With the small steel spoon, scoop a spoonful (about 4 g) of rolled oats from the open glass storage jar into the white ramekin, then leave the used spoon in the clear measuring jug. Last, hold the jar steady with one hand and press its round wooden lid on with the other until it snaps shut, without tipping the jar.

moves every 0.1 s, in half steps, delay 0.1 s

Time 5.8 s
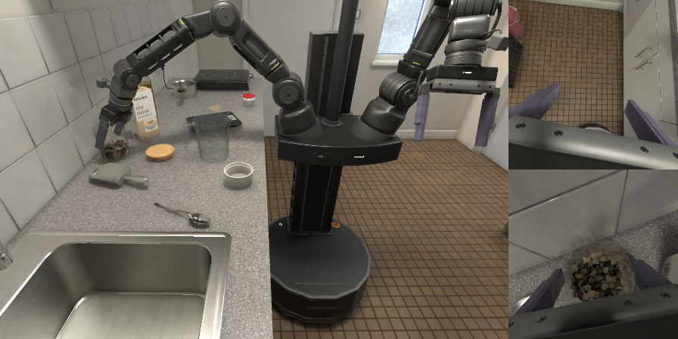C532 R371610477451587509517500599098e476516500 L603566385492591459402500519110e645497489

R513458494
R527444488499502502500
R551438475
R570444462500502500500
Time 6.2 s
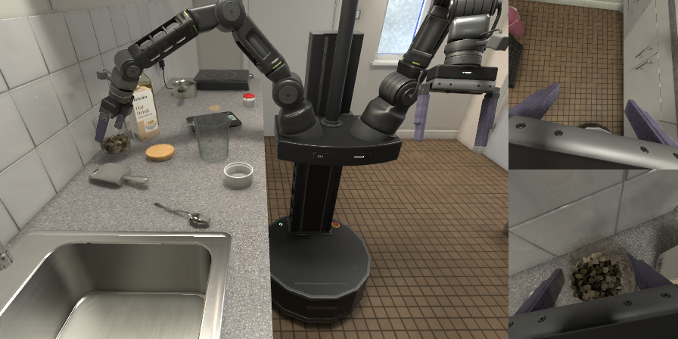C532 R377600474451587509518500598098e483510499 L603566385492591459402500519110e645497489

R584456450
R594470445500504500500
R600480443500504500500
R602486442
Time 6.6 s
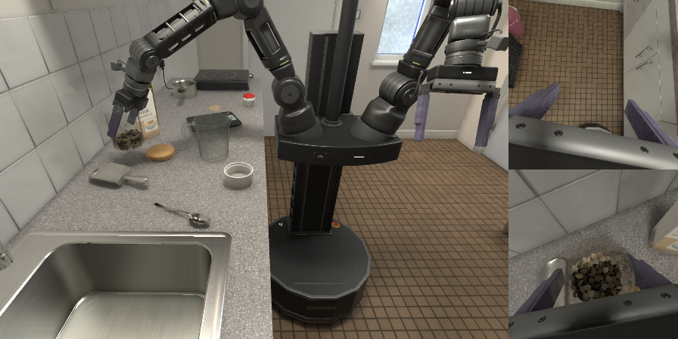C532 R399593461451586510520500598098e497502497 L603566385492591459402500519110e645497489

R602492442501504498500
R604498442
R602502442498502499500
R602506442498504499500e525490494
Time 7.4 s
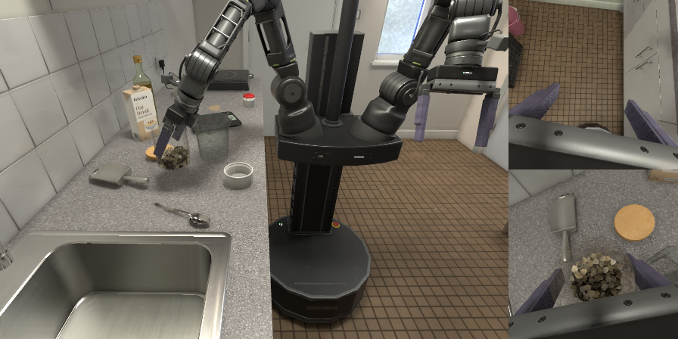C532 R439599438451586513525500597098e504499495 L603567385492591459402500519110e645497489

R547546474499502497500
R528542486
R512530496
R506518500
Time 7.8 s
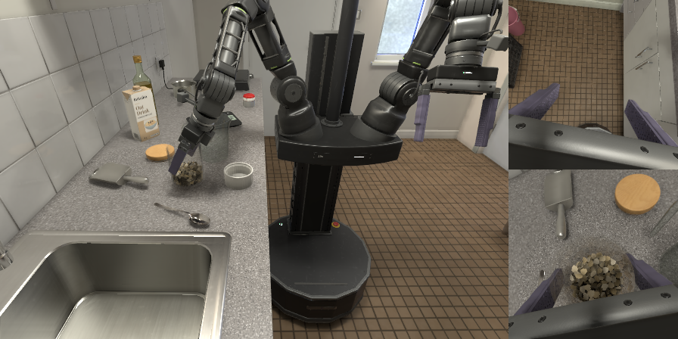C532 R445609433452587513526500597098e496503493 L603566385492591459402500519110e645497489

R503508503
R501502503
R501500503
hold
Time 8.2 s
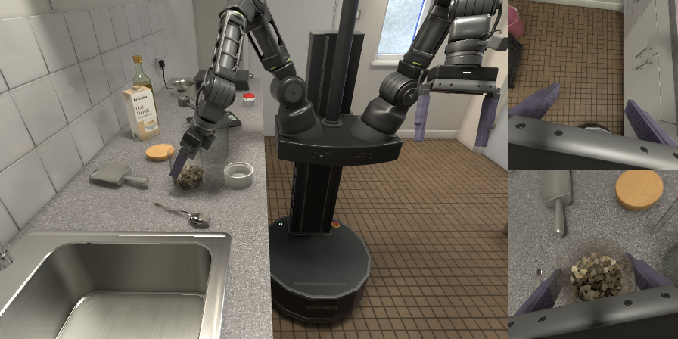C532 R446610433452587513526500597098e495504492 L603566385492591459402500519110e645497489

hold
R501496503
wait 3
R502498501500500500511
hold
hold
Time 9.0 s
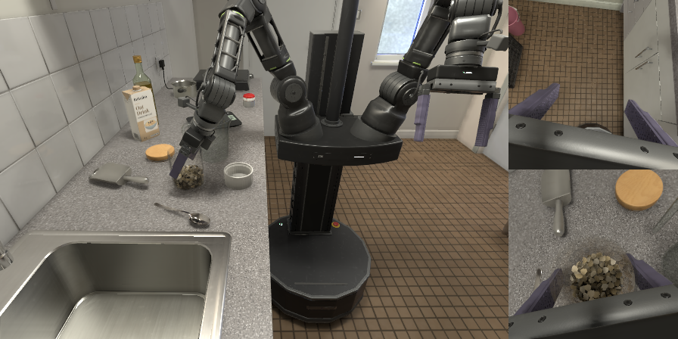C532 R446610433452587513526500597104e495504492 L603566385492591459402500519110e645497489

hold
R501498503
hold
hold
R506492502
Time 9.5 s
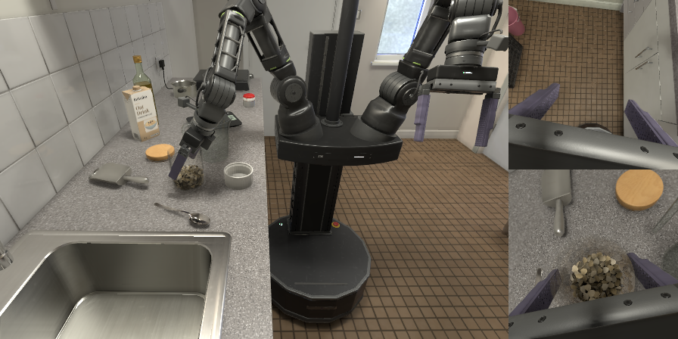C532 R446610433452587513526500597109e495504492 L603567385492591459402500519110e645497489

R510480501
R515462499
R520446496
R527434494497506497500
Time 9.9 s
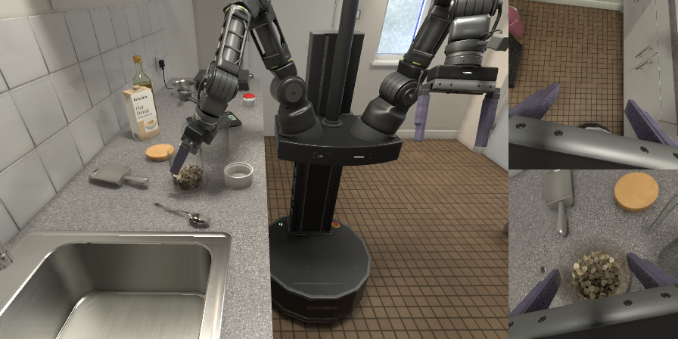C532 R449601433452587513526500597109e501501494 L603567385492591459402500519110e645497489

R528426491492514491500
R527432475486524480500
R522448455478532471500
R511478430472536463500
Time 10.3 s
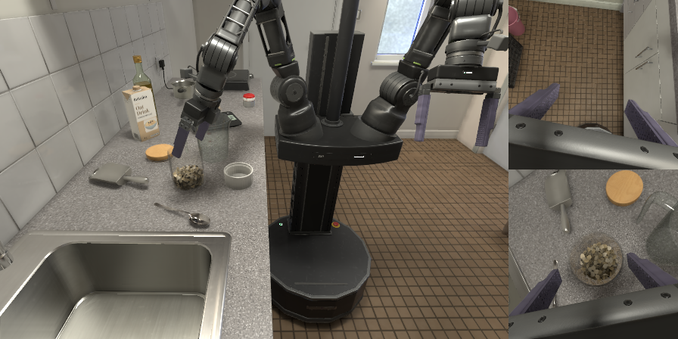C532 R455588424470595508545506589109e505499495 L603566385492591459402500519110e645497489

R498508411469532460500
R484534404472520459500
R478552404476506458500e391578461
R474562420483492463500
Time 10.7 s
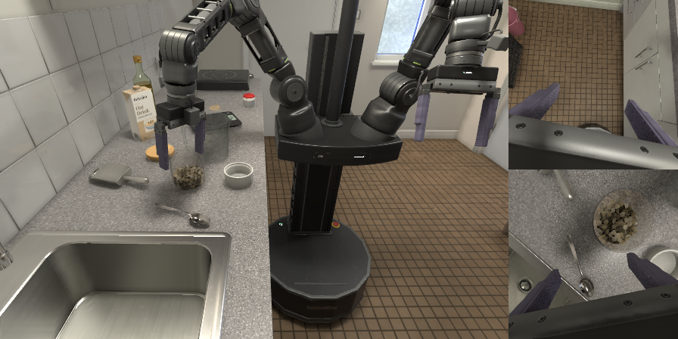C532 R451596404502600493557505582109e484511487 L603567385492591459402500519110e645497489

R474562440489482469500
R481550464492480478500
R487534483496484486500
R495516496500490494500
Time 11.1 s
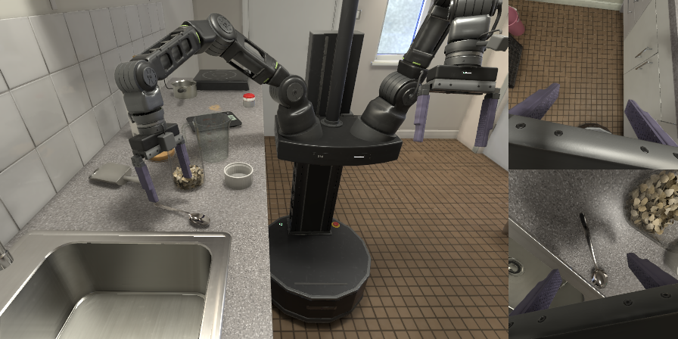C532 R447606396519598491547500588109e471528479 L603566385492591459402500519110e645497489

hold
hold
hold
hold
hold
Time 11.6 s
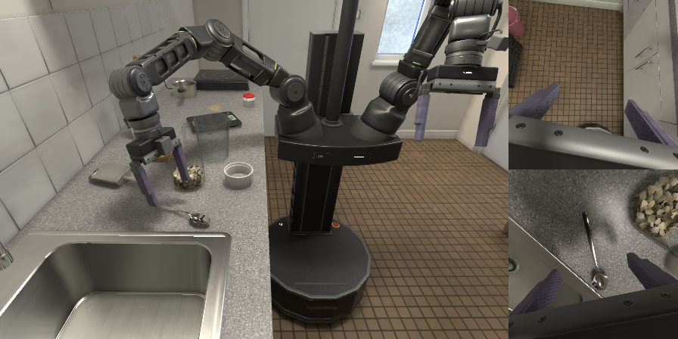C532 R447607396518598491546499589109e470529478 L603566385492591459402500519110e645497489

hold
R499496502
hold
R501498503
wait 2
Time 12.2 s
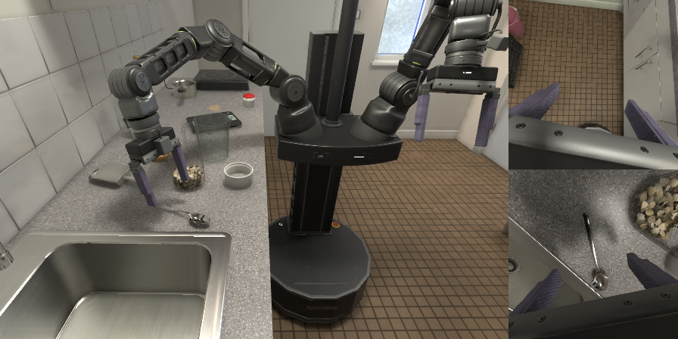C532 R447607396518598491546499589109e470529478 L603566385492591459402500519110e645497489

R503506503498500499460
R503514503498502499460
R505526504500502500460
R508538503500502500460
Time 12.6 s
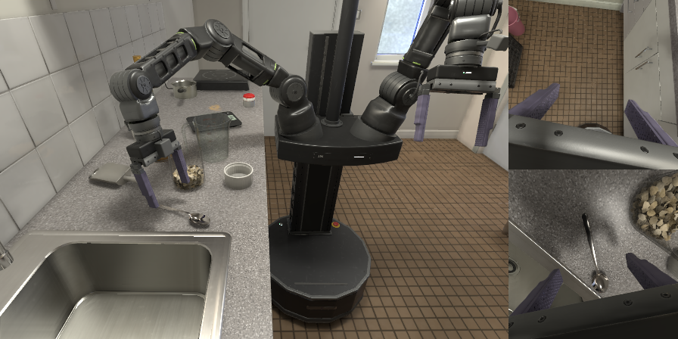C532 R447612397519598491547499588093e470529479 L603566385492591459402500519110e645497489

R508544503500500500460
R505544504499500502460e489516502
R503538503499500502460
R501528503500502500460
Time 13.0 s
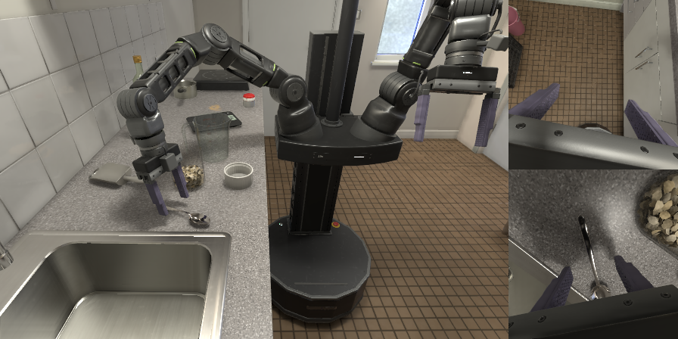C532 R448621397518598491547500588057e468532479 L603566385492591459402500519110e645497489

R501520503500500500461
R501514503
R501508503
hold
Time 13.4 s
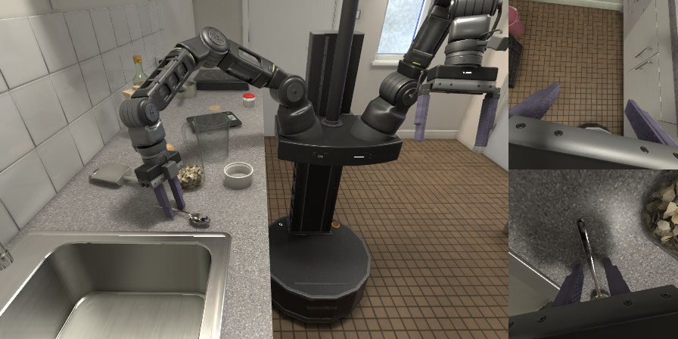C532 R448624397518598491547500588025e467534479 L603566385492591459402500519110e645497489

hold
R503500503
hold
hold
R504500501500500500478
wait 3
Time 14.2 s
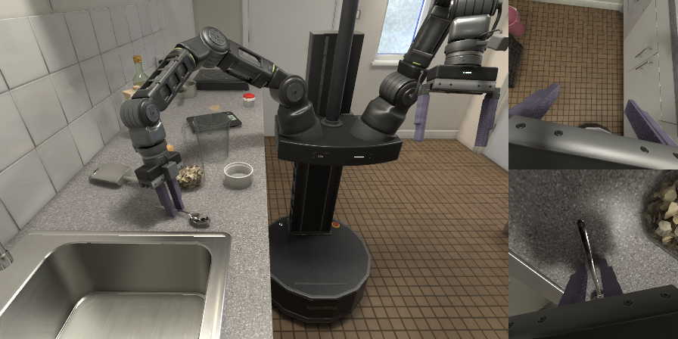C532 R448624397518598490547500588019e467534479 L603566385492591459402500519110e645497489

hold
R501500503
hold
hold
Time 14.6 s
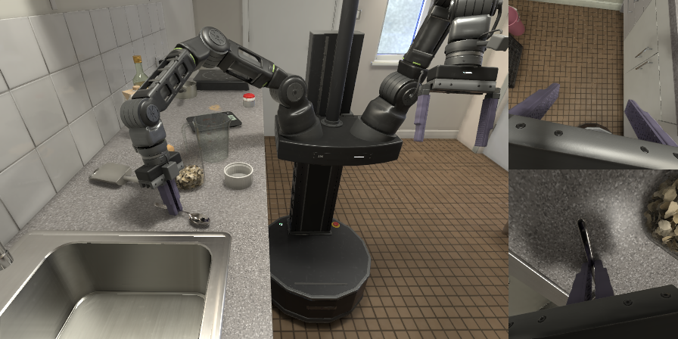C532 R448624397518598490547500588008e467534479 L603567385492591459402500519110e645497489

R501490503
R500474500501502503500
R498448499504502514500
R494422498508502526500
R491404501513502538500
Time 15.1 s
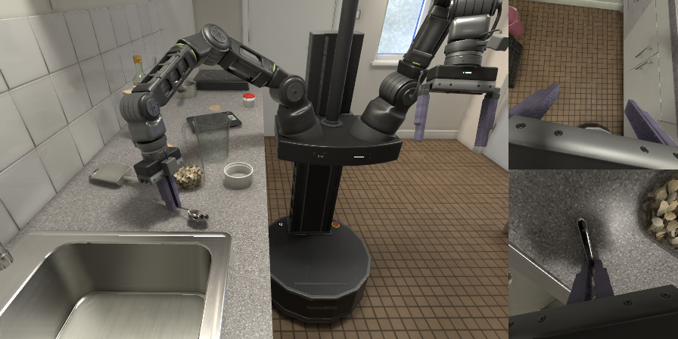C532 R447617397511599492548501588008e472527478 L603566385492591459402500519110e645497489

R485396508518504548500
R482396515521508551500
R483408520518510546500e550462483
R485426518515508537500e551466481
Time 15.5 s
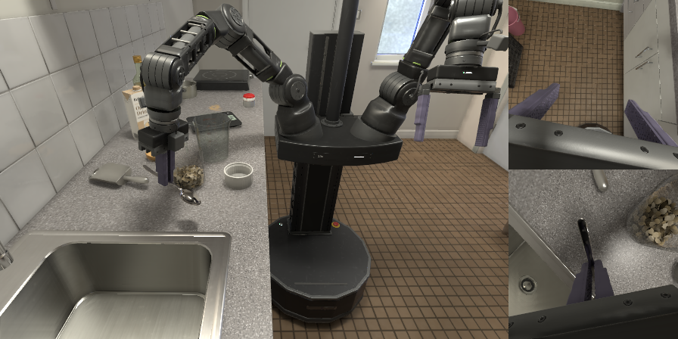C532 R443595398477597505550507586008e483516475 L603567385492591459402500519110e645497489

R490444518514506528500e551470479
R492456518512506521500e551474479
R493462521509506516500e550478483
R493464521508506513500e547480484
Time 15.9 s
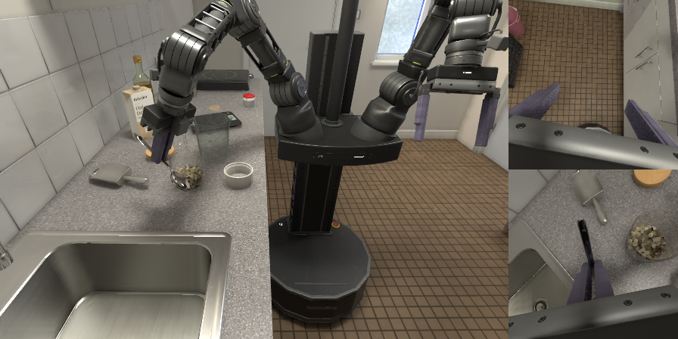C532 R441584402459590516553509584008e495510471 L603567385492591459402500519110e645497489

R493466521508506513500e546484484
R492466523510506514500e548486482
R493466527510506514500e550488483
R493466533512508515500e555490481
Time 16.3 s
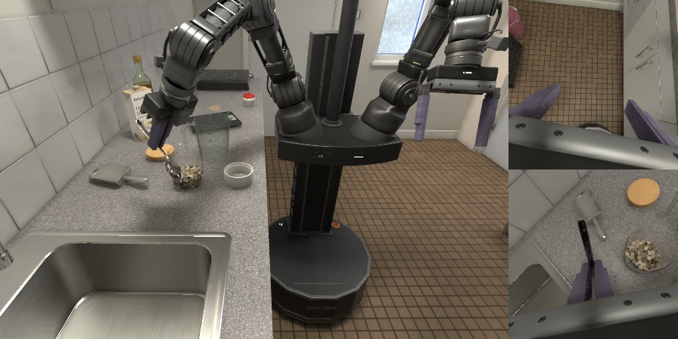C532 R439577407451584524556509583008e505507468 L603566385492591459402500519110e645496489

R490464541513510517500e558494477
R492462550517514518500e567496472
R495462566521518520500e577502465
R498464580525522521500e589514456
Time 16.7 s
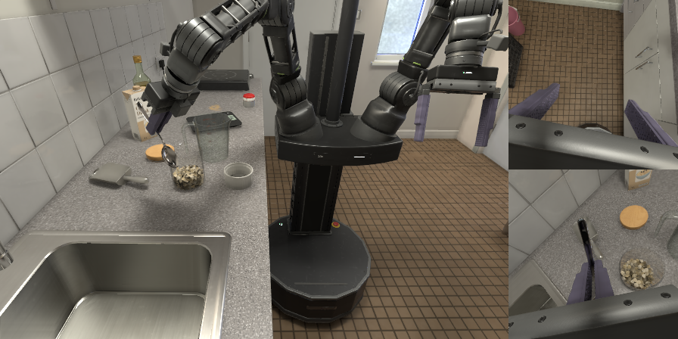C532 R437568418443572539563507578008e519506462 L603566385492591459402500519110e645496489

R507470591529524520500e597530444
R515476592530526518500e595546437
R523486582528526516500e586562432
R523496563523522512500e567566438
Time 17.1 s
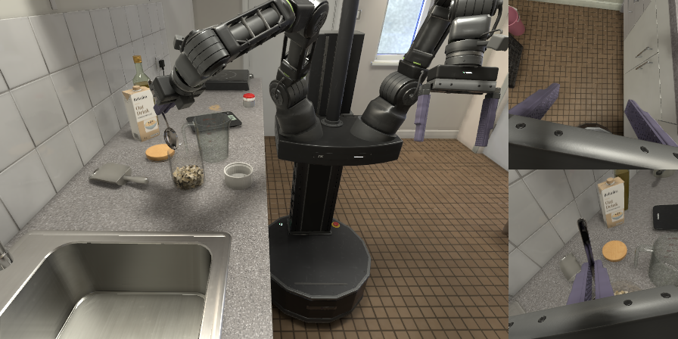C532 R439564434443556560574502568008e540514450 L603567385492591459402500519110e645497489

R518500540516514508500e543556455
R509500522508508503500e522536474
R502500511502504501500
R501500504
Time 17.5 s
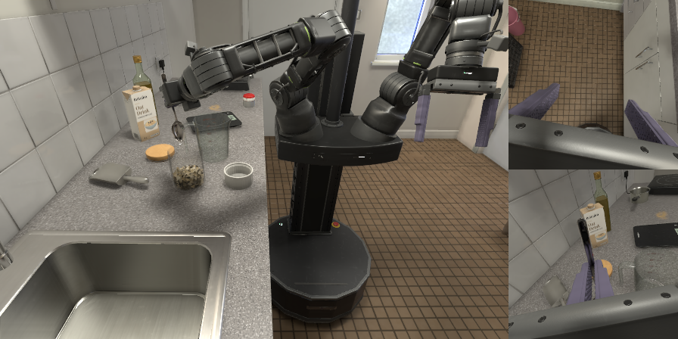C532 R442564441447547570580500561008e546522444 L603566385492591459402500519110e645497489

R501500503
hold
hold
hold
R499500502
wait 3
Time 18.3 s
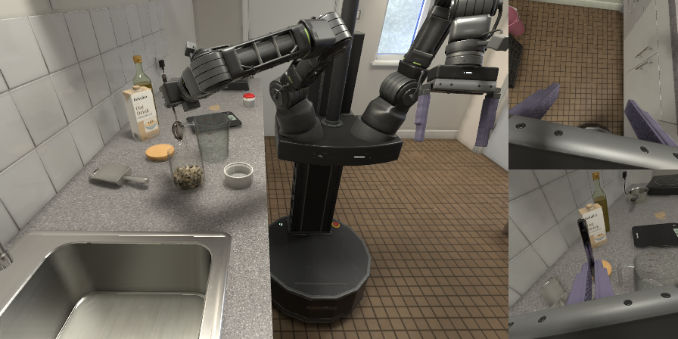C532 R442564441447547570580500560008e546522444 L603567385492591459402500519110e645497489

R501514504
R500534506
R500558506
R500574506
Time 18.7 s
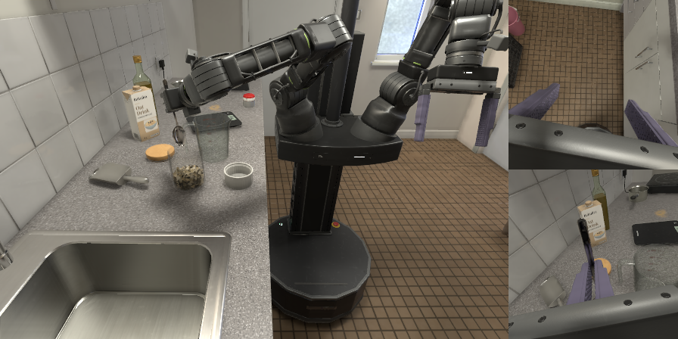C532 R442571442447547571580500560008e546525442 L603566385492591459402500519110e645497489

R501576504501500503500
R501570503503500503500
R504560501505500504500
R504548499507500504500
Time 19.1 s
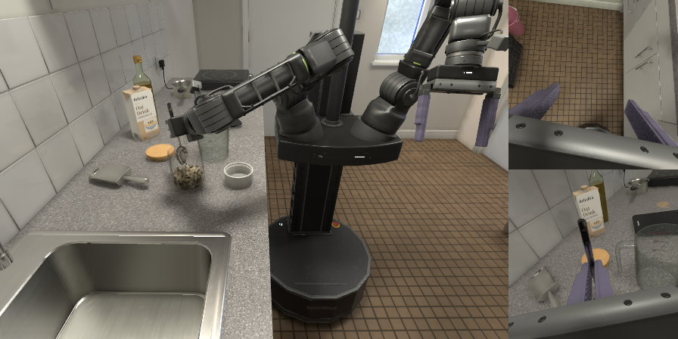C532 R442587442446543572580500560008e547532437 L603567385492591459402500519110e645497489

R506536496501498503500
R507528492495498496500
R509522492488500492500
R509518492485500489500
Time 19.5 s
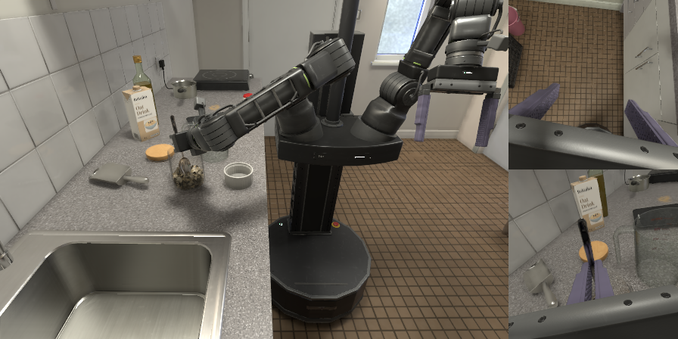C532 R444594441446546571580500561008e547534436 L603567385492591459402500519110e645497489

R509514492484500486500
R506512494482500485500
R506512494481500487500
R506512496481500487500
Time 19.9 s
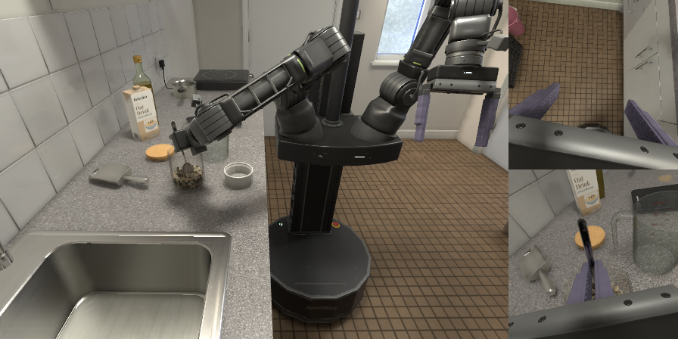C532 R445598439452561563580500561008e544527439 L603567385492591459402500519110e645497489

R505508497482500485500
R503502499482500485500
R502494501483500488500
R501488504485500489500
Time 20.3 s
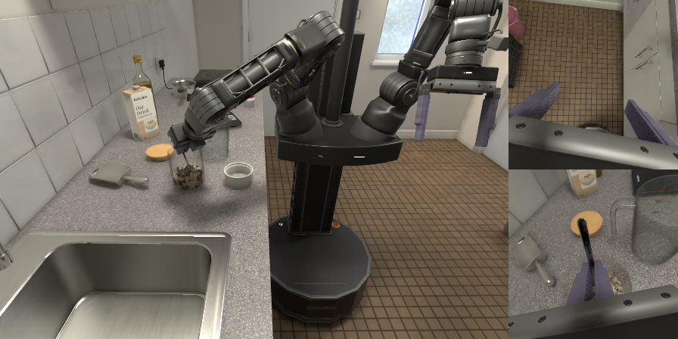C532 R445598438459573554579500561008e540520445 L603567385492591459402500519110e645497489

R497484508483500488500
R494482513482500485500
R490484516480500485500
R489486515476502483500
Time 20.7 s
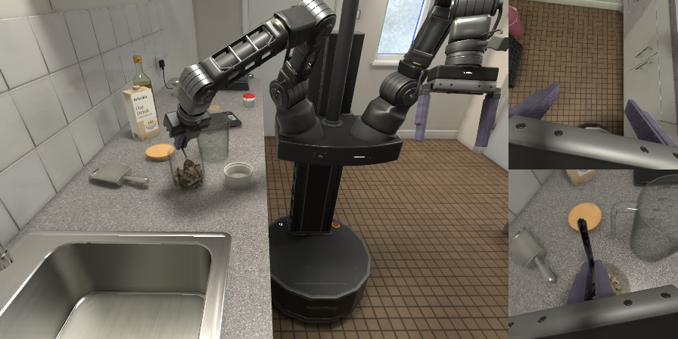C532 R444595440466583544579500561008e535511453 L603567385492591459402500519110e645497489

R488490517473502480500
R487492521472500478500
R486494523468500475500
R487496521467500474500
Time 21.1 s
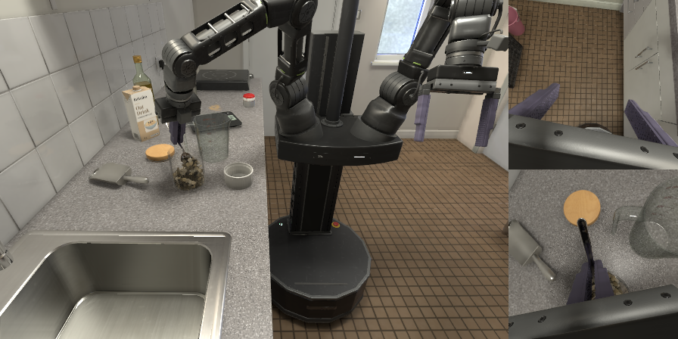C532 R441594444482595525580500560008e523503468 L603567385492591459402500519110e645497489

R487490521468500476500
R489480520471500480500
R492468516480500485500
R494458513489500490500
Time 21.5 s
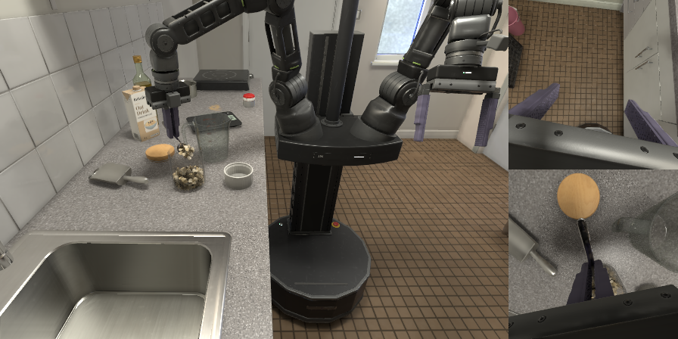C532 R438590448497600504580500560008e513499482 L603566385492591459402500519110e645497489

R497460508495500496500
R501470504496500499500
R501482504
hold
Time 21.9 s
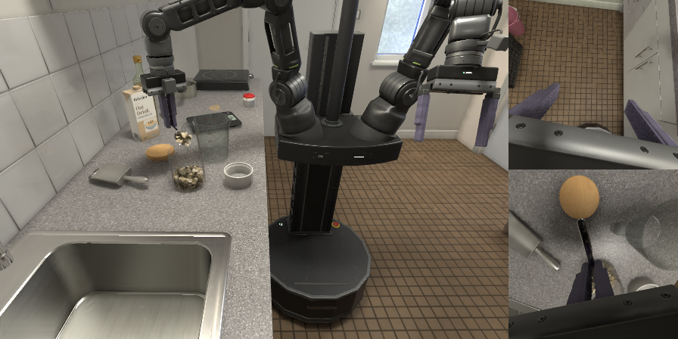C532 R437583449499600501580500561008e513499483 L603567385492591459402500519110e645497489

hold
hold
hold
R507492492502496501500
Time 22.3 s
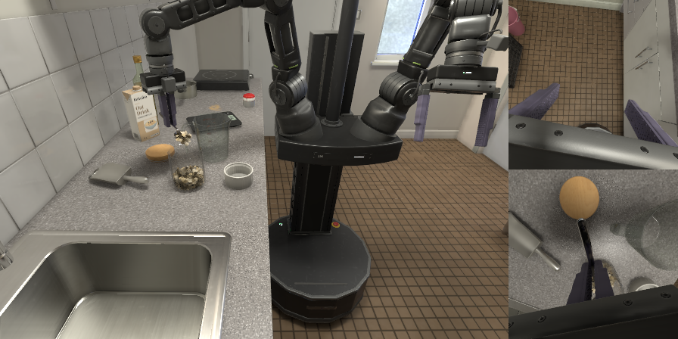C532 R437583449499600501580500561008e513499483 L603566385492591459402500519110e645497489

R513486479505492504500e506498496
R524480466508486507500
R536478457509480510500
R549486455511476512500
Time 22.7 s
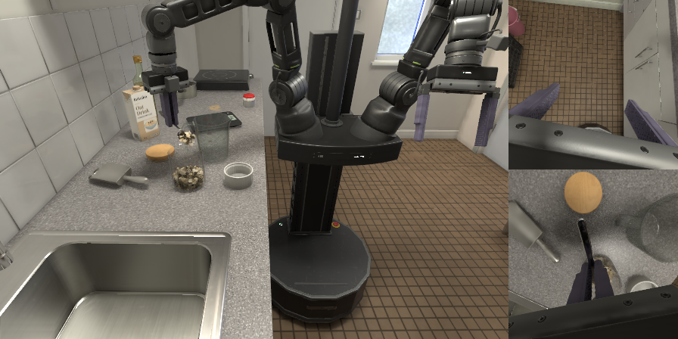C532 R442580441494600506573500569008e518498480 L603566385492591459402500519110e645496489

R555496464513474513500
R556508477513474513500
R556518491510474514500
R551524505509474516500e570500511
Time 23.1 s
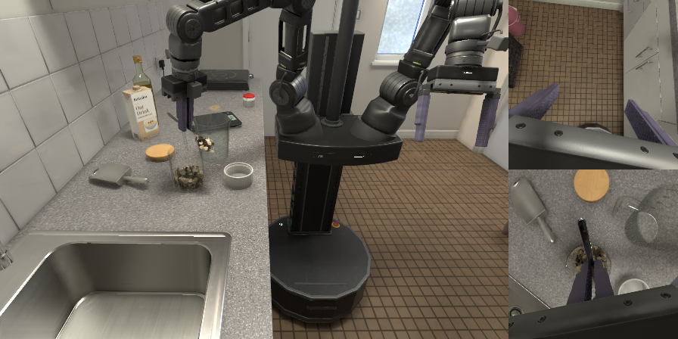C532 R454582436482597513558500582008e533498477 L603567385492591459402500519110e645496489

R551528513509474516500
R546528520509474516500
R541526522511476518500
R540520518513482525500
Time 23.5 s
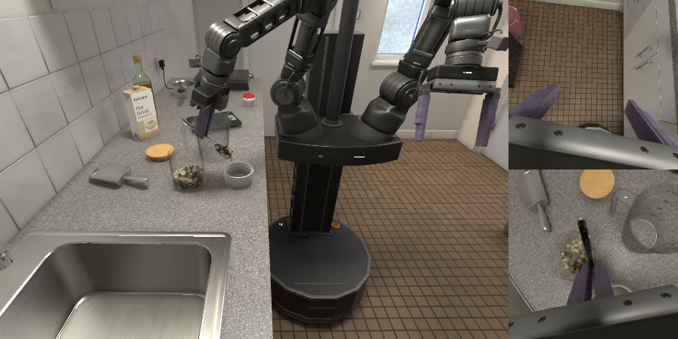C532 R464588439466593515540500591008e549500480 L603566385492591459402500519110e645497489

R539510511515486537500
R538500500518492546500
R538492494521498551500
R542486489520500553500
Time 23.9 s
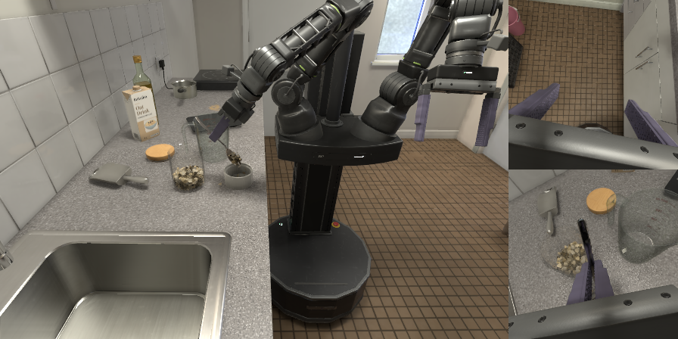C532 R473589439432569525534500594008e575513477 L603567385492591459402500519110e645497489

R545484486520500553500e606612487
R547486484519500555500e592620491
R547488484519500555500
R545494486519500551500
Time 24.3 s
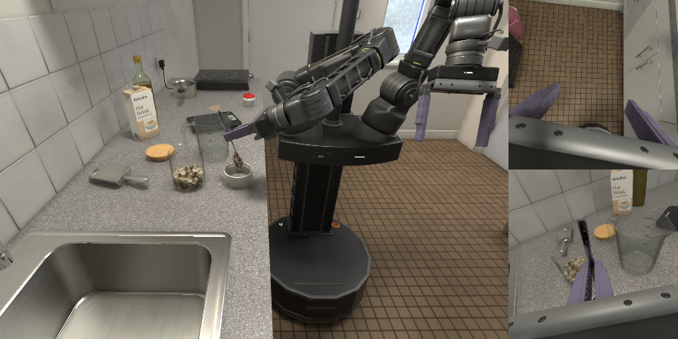C532 R483586435412536532534500594008e596540475 L603566385492591459402500519110e645496489

R541498486517500544500
R530500491511502531500
R516502497506502519500
R492500506503500509500
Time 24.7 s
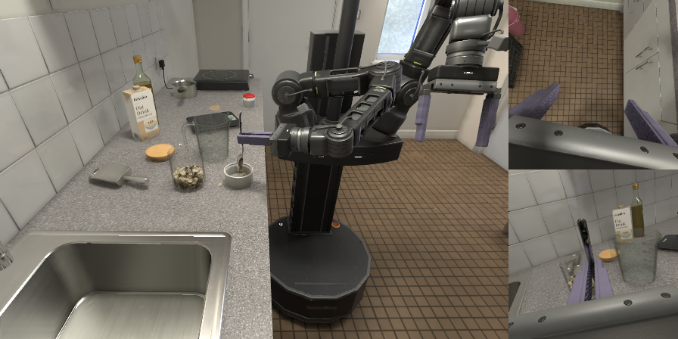C532 R490586433407510534535500594008e602558475 L603567385492591459402500519110e645496489

R478498509
R495498503
R519500494
R504500499
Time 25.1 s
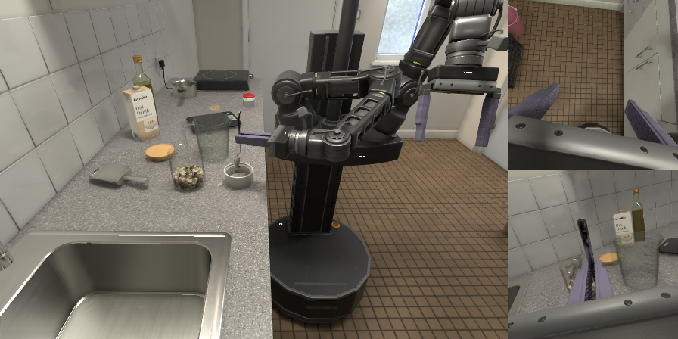C532 R490586433406508534534500594008e602559475 L603567385492591459402500519110e645496489

R478498509
R485498508
R509500499
R513500498
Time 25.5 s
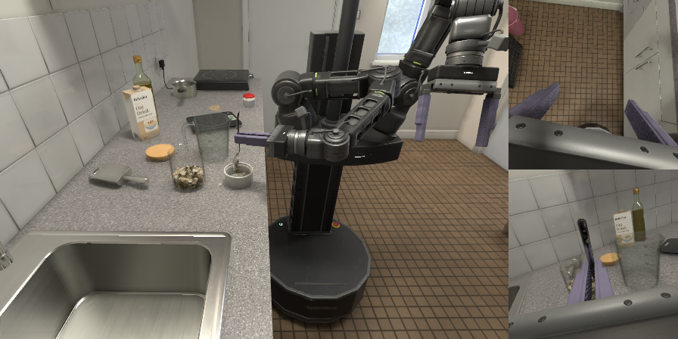C532 R488586433406509534534500594008e602559475 L603567385492591459402500519110e645496489

hold
hold
hold
hold
